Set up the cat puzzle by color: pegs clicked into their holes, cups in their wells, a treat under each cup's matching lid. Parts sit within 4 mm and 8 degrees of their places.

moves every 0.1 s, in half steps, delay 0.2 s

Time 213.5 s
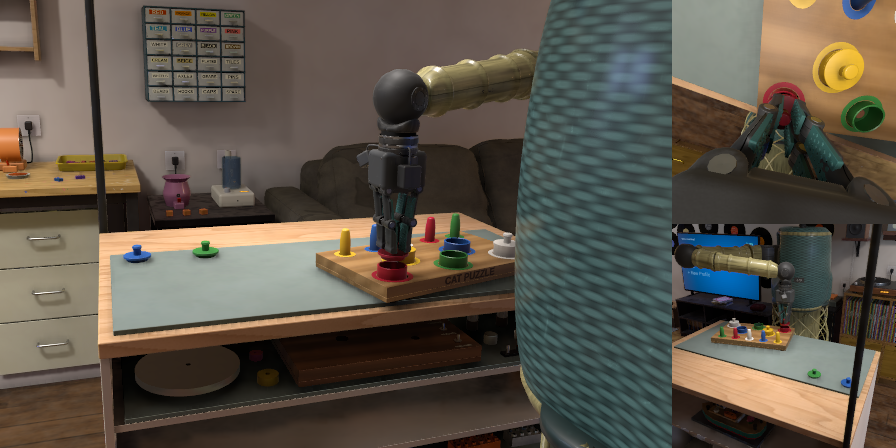C514 R527569507500600500591500542013e623496578

R499518498
R499518498
R500512500
hold
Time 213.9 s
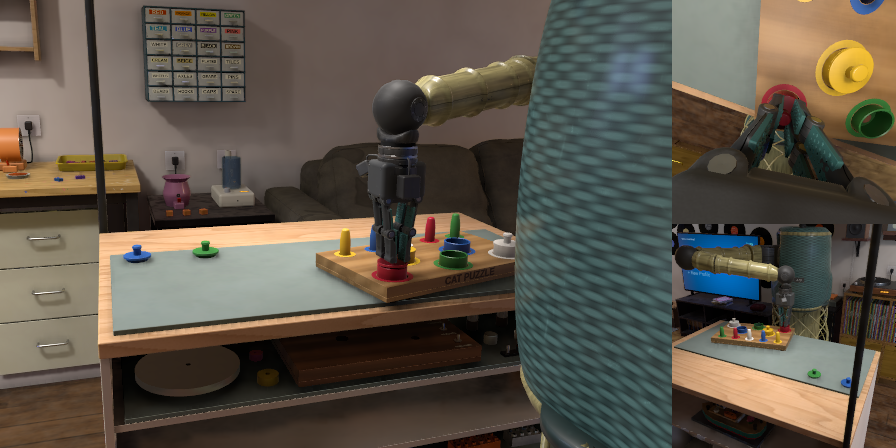C514 R527573507500600500591500542013e622498578

hold
R500504500500500500519
hold
R500504500
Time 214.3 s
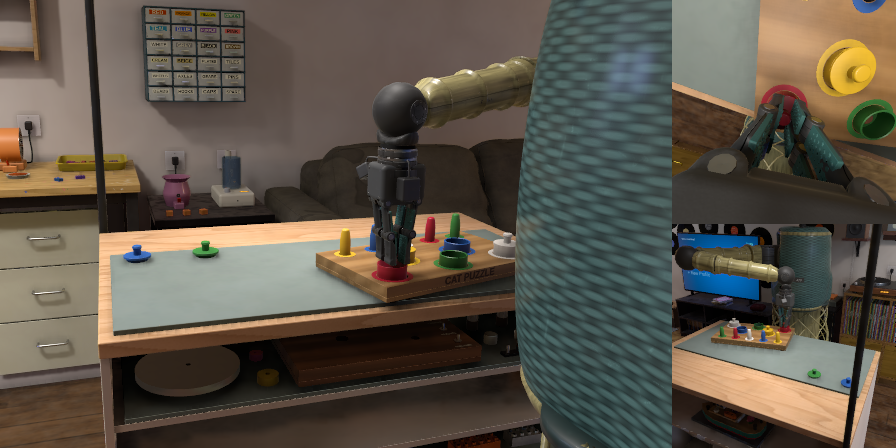C514 R527573507500600500591500542014e622499578

hold
R500486500
R500466500
R483454508e497482500
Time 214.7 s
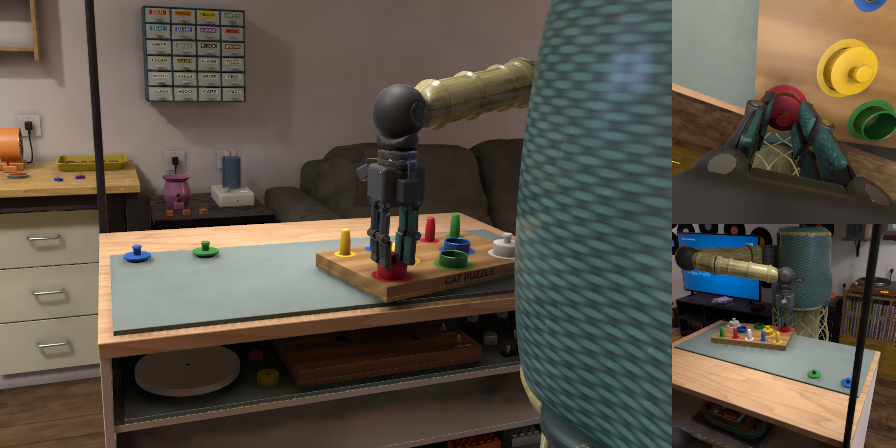C514 R527573507500600500591500542032e622499579

R451456525
R425472540
R413488547
R411496548e445504494
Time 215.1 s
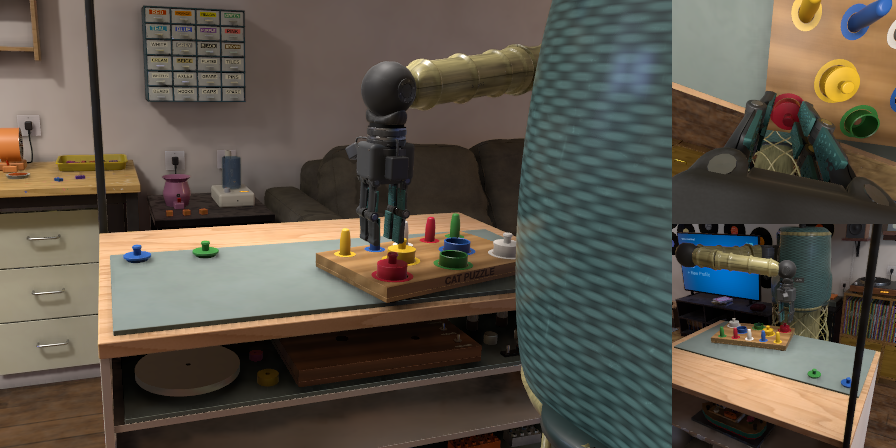C514 R520564511500600500591500542032e620495578

R409500549e445512494
R409502549
R407500549
R408500548
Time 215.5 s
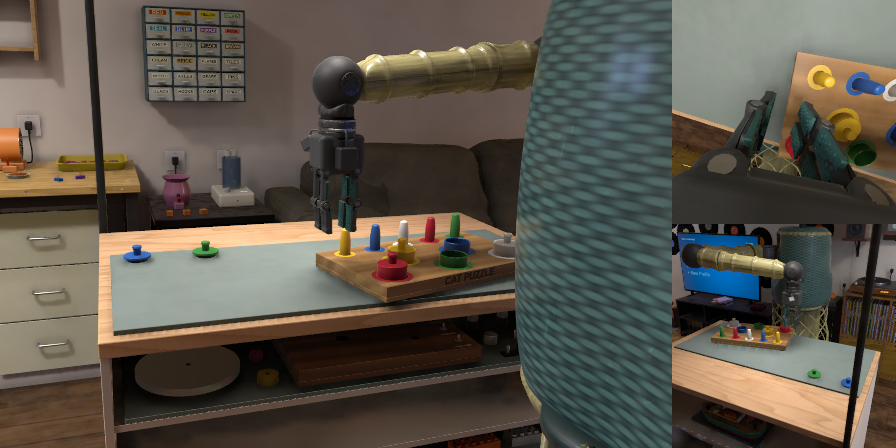C514 R500564522501600499591500542032e608495577

R409500549
R408502551e437512483
R408502551
R408502548
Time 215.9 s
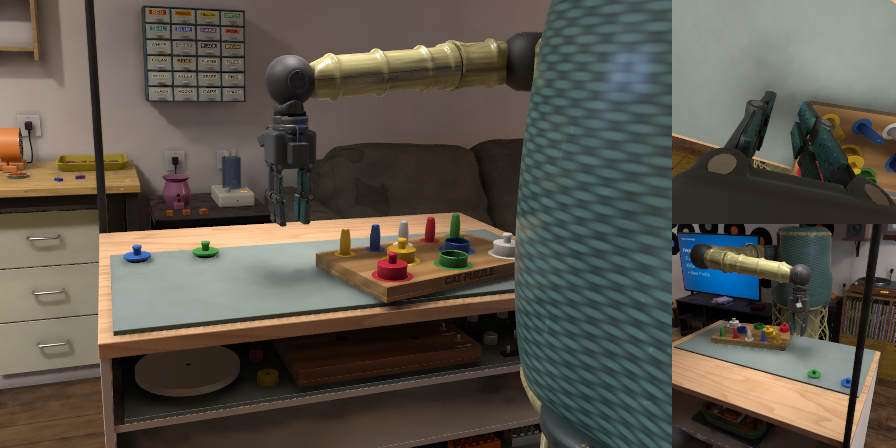C514 R479563533501600499591500542032e594495574

R408502548
R409508549
R409514549
R414524546
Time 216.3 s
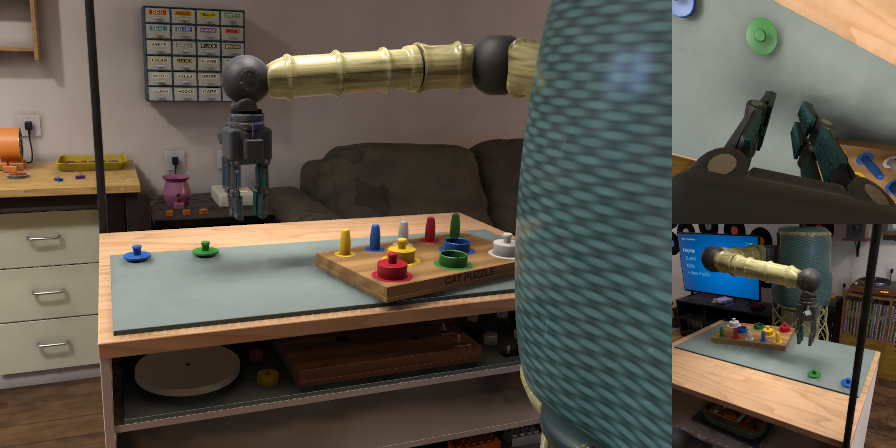C514 R459564544501600499591500542032e578497568

R423536541e436536466
R443542531e451534472
R469540516
R489528506
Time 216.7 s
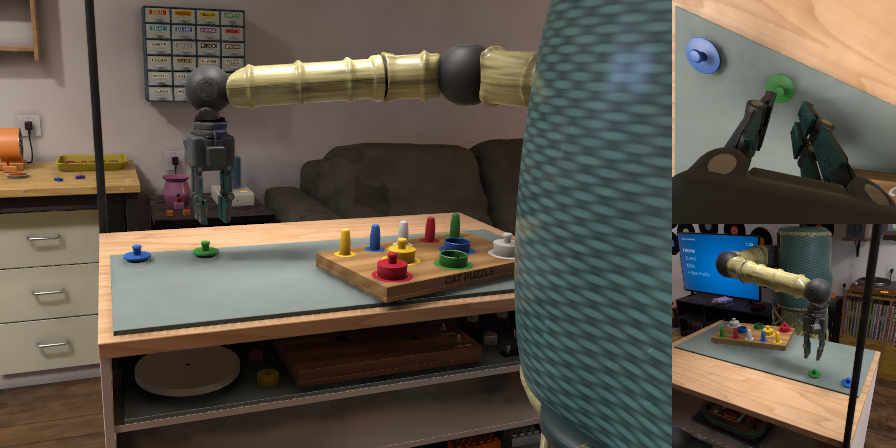C514 R441570553501600499591500542032e562501561

hold
R500502500
hold
hold
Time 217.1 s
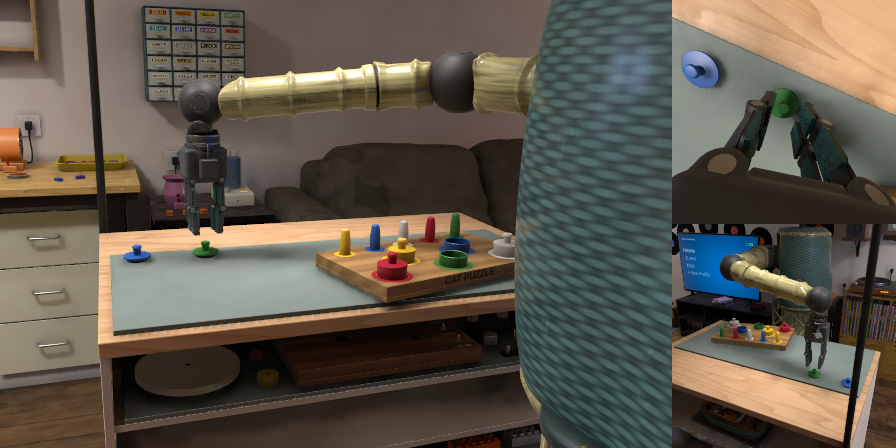C514 R439575555500600500591500542032e559505558

R500514500
R500528500
R500534500
R500532500
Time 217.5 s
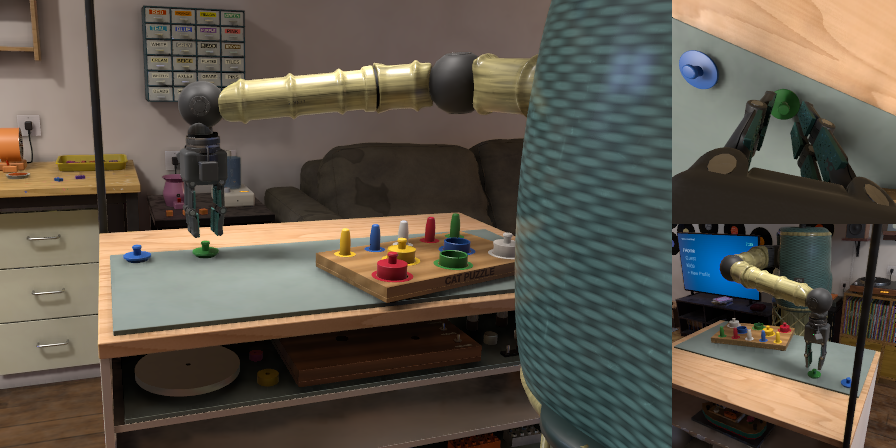C514 R439577555500600500591500542032e558505558

R500522500
R500512500
hold
R499500498
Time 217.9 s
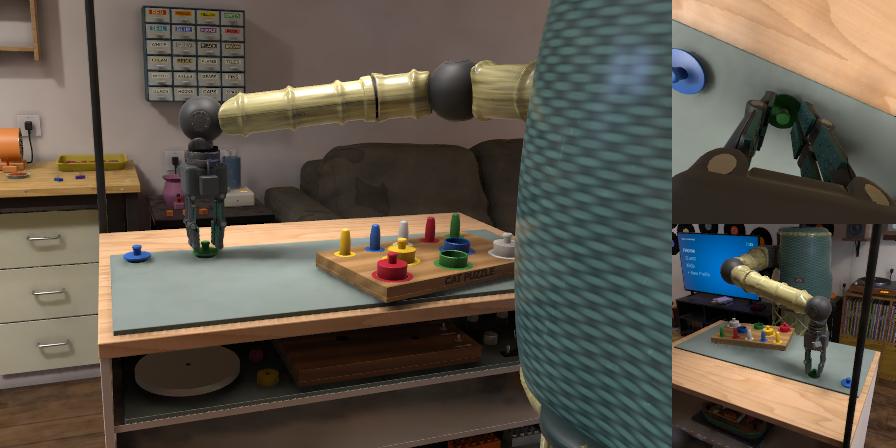C514 R439583555500600500591500542032e558509558

R499498498500500500468
hold
hold
hold
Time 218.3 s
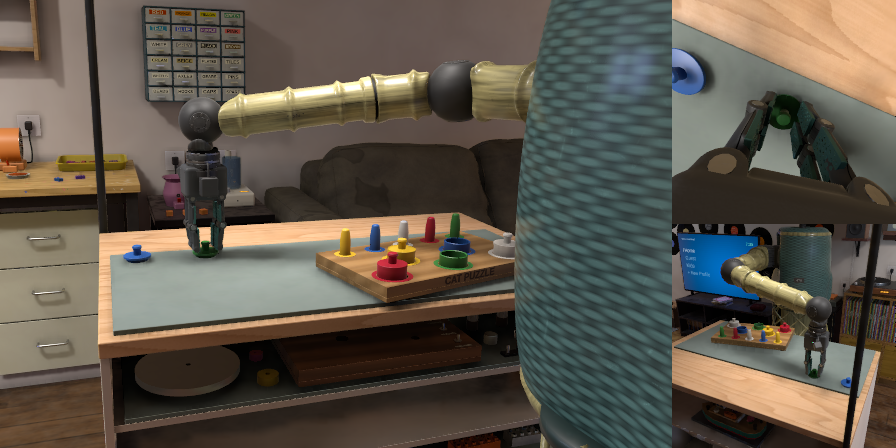C514 R439583555500600500591500542024e558509558

hold
hold
R502476499
R506450498
R521426494
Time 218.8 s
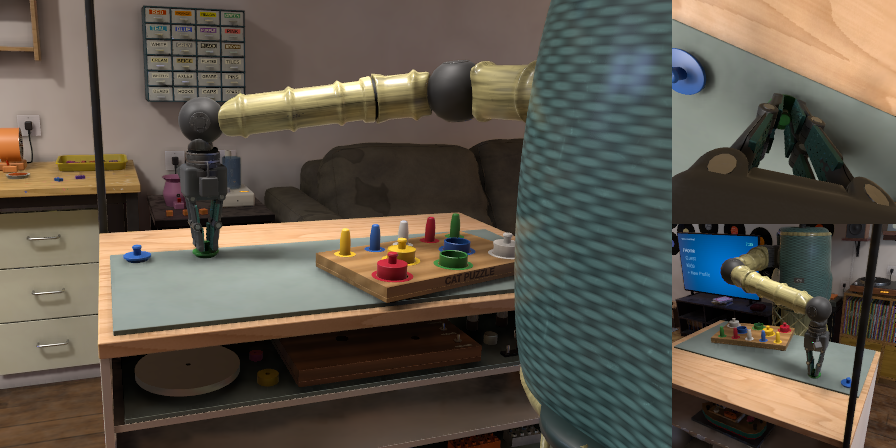C514 R439583555500600500591500542014e558509558

R540416490
R562424485
R580440479e574468537
R593460476e586482540
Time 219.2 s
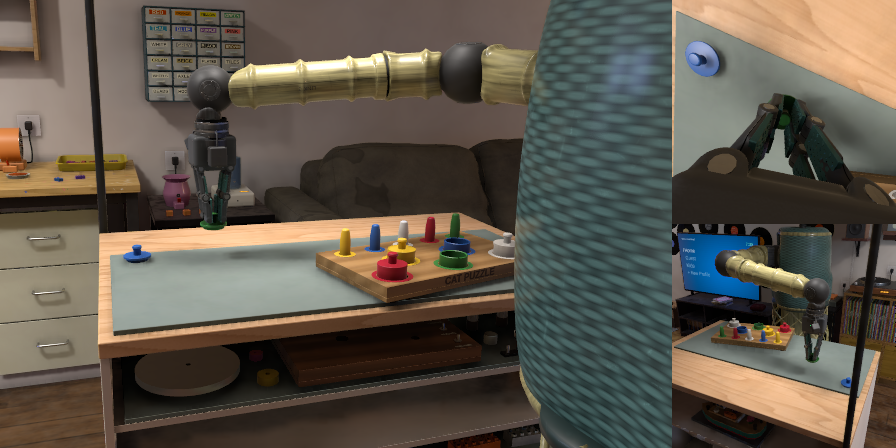C514 R445566553499600500591500542014e563500561

R599476474
R602488475
R603496474
R603500474
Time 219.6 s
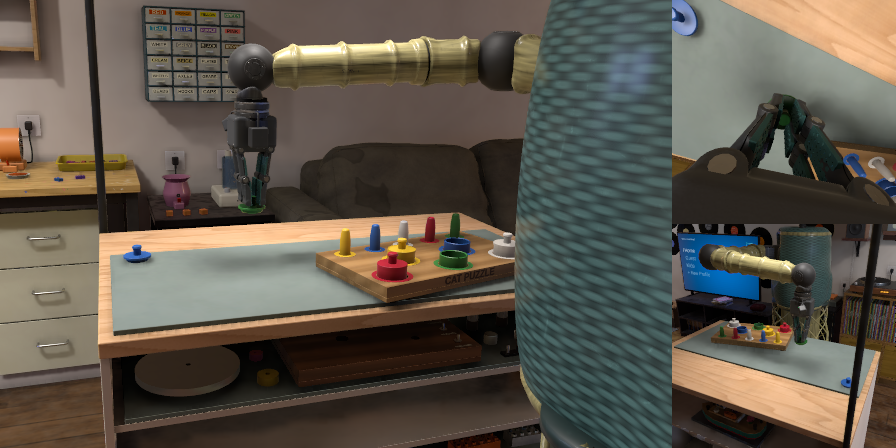C514 R465558548499600501591501542014e582495569

R605502475
R605502475e594504521
R605502472e591506516
R603502474e590500512
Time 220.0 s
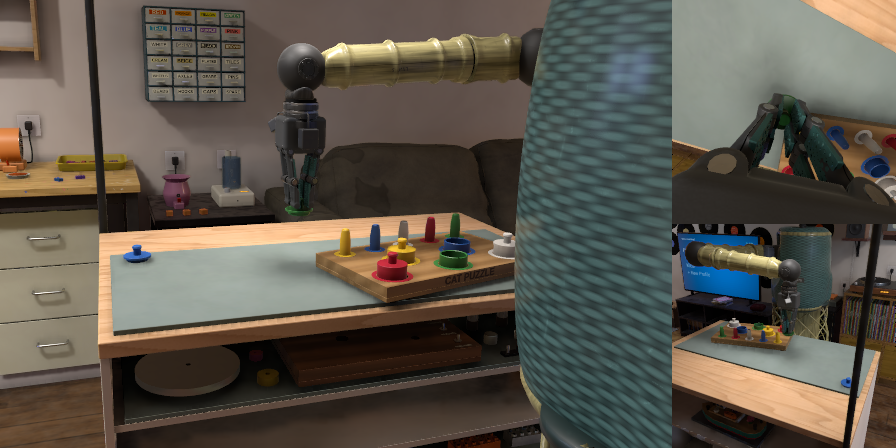C514 R488558543499600501591500542014e602492575

R603500474e586502507
R602500472
R603502474
R603502474
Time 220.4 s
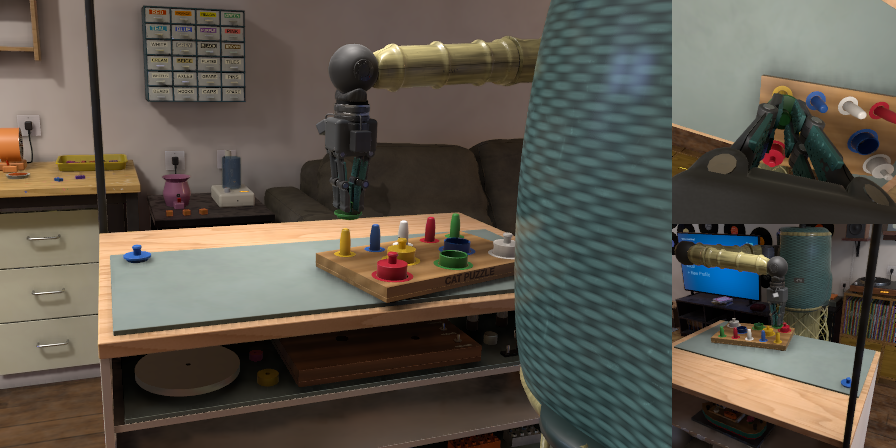C514 R511558537499600500591500542014e622493578

R605502472
R605506472e597512491
R600512473e594516488
R595524475e590520486
